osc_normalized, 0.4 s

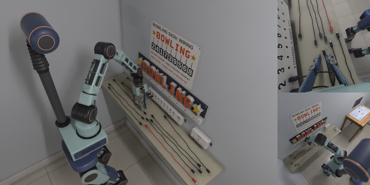R 487 72 59, 0 -36 -93, -100 -1 0, 22. Base. Camera -145 -784 1205, 41 60 -68, 83 -56 1

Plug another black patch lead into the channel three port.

[-0.003, -0.014, -0.041, -0.004, 0.002, -0.044, 0.74, 0.000, 0.000, 0.000]
